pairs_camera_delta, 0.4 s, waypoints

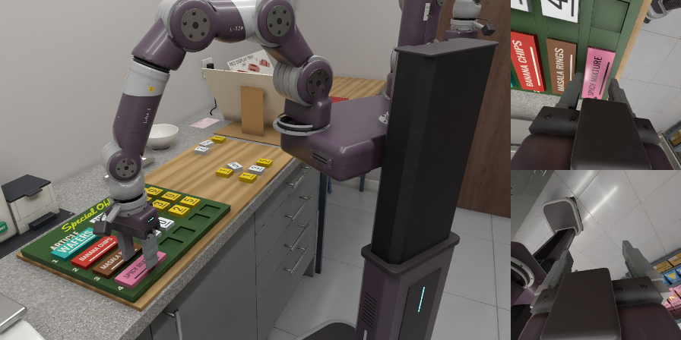R 611 -304 1202, 2 89 45, 85 -25 47, 94. L -242 182 817, 2 89 45, 89 19 -41, 52. Base. Camera 1493, -2 -90 -44

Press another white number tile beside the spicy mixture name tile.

R: position x=+1 y=+0 z=+1 rotation rx=-0.1 ry=+0.0 rz=+0.1 | L: position x=+11 y=-42 z=+32 rotation rx=-0.6 ry=-18.6 rz=-9.8 | base forward=+1 left=+0 turn_left=+0.0
